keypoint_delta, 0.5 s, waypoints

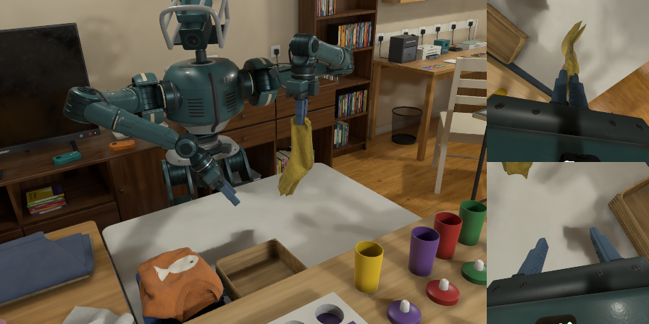R -63 604 1054, 58 81 -2, 16 -14 -98, 70. L 144 397 1113, -5 100 -6, 55 7 83, 6. Base. Camera 1496, -2 42 91, 100 6 0

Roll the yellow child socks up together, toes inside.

R499500507487511491524481509 L499499507499500508501500496 B500500500
